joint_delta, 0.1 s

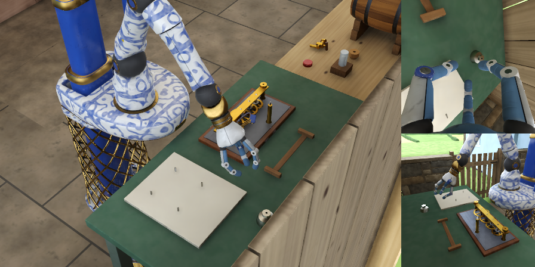R joints 18 21 13 126 55 -5 -12, 565 -57 944, 59 -7 -80, 49 -77 42, 45, tips 0 -30 146, 26 16 147, -26 15 147. Torso joints 532. Base. Camera 1107 -922 2094, -45 55 -70, 79 61 -4

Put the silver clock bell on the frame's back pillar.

R264531219438548614471500t500500500i500500500m500500500 B500500500
